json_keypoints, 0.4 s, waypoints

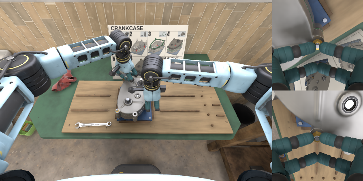R 404 -69 103, 0 -8 -100, 100 3 0, 6, tips 19 -13 108, 19 10 108, -19 6 108, -19 -6 108. L 555 48 107, 7 -5 -100, 62 78 0, 3, tips 19 9 108, 19 -10 108, -19 -6 108, -19 6 107. Base. Head 0 55. Camera 126 0 605, 57 0 -82, 0 -100 0
{"right": {"points": [404.7, -59.0, 223.0, 391.2, -69.0, 103.4, 417.7, -68.2, 103.3], "thumb": [18.5, -12.5, 108.2], "index": [18.6, 10.2, 108.1], "middle": [-18.6, 5.6, 107.7], "ring": [-18.6, -6.5, 107.8]}, "left": {"points": [546.7, 54.0, 226.3, 562.3, 56.8, 106.8, 547.8, 38.6, 106.7], "thumb": [18.6, 9.5, 108.0], "index": [18.6, -10.0, 107.9], "middle": [-18.6, -6.3, 107.6], "ring": [-18.6, 6.2, 107.3]}, "base": [0.0, 0.0, 0.000], "head": [0.000, 0.961]}

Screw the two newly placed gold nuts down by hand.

{"right": {"points": [394.7, -54.4, 222.8, 381.4, -51.0, 103.2, 391.8, -68.1, 103.2], "thumb": [18.5, -9.0, 106.0], "index": [18.6, 3.4, 104.6], "middle": [-18.6, 1.0, 104.2], "ring": [-18.6, -1.9, 104.3]}, "left": {"points": [537.9, 50.6, 223.3, 546.4, 39.1, 103.8, 526.6, 42.3, 103.7], "thumb": [18.6, 7.0, 107.3], "index": [18.6, -5.1, 105.9], "middle": [-18.6, -3.9, 105.9], "ring": [-18.6, 3.7, 105.6]}, "base": [0.0, -0.2, 0.000], "head": [0.002, 0.961]}
